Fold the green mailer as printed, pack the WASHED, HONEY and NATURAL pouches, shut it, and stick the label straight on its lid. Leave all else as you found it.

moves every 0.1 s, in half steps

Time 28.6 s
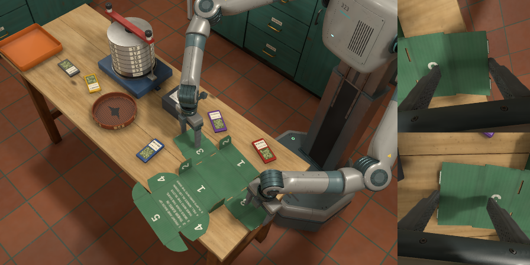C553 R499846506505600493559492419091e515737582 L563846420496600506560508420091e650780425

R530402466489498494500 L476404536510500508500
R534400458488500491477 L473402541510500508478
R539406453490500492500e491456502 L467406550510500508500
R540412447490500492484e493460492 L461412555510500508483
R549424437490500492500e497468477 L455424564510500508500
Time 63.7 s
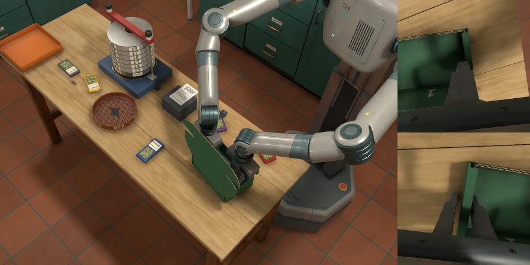C553 R515850487500600500558500418025e520735557 L546834446500600500559500419000e616728418

R502450500500500500500
R500424498
R502422500
R502426500
R502430500
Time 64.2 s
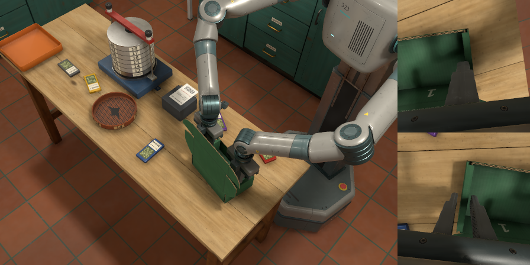C553 R515836486499600500558500418025e517726560 L546834446500600500559500419000e616728418

R503446497
R506470493500500498475
R508496492
R508516492e506506481
R508528493
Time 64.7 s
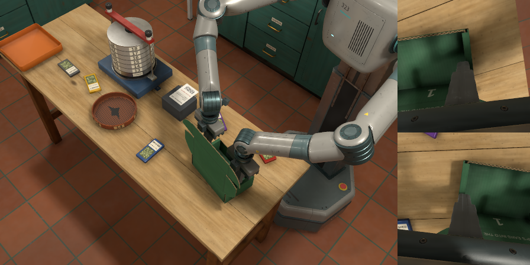C553 R516830485500600500558500418000e516722560 L546834446500600500559500419000e616728418

R503536497
R500538500
R500538500
R500532502
hold
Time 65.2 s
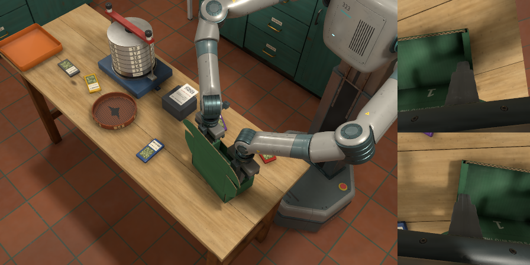C553 R517833484500600500558500418000e518725559 L546834446499600500559500419000e616728418

R499532504 L504516501500500498500
hold
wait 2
R499538504
R499542504
hold
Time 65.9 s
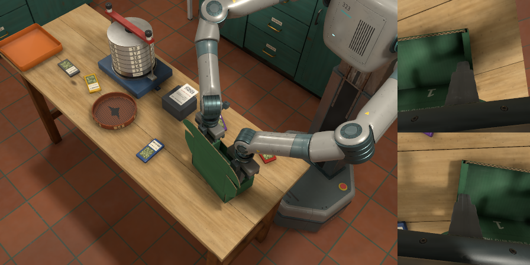C553 R517833484500600500558500418000e518725558 L546834446499600500559500419000e616728419

hold
hold
R503494507 L509464498e509466486
R506442510500498500510 L520418492500500500519e521434468
R509392516500496500509 L555404475497498505500e554416440
R511354523498492502522 L598422462492498510521
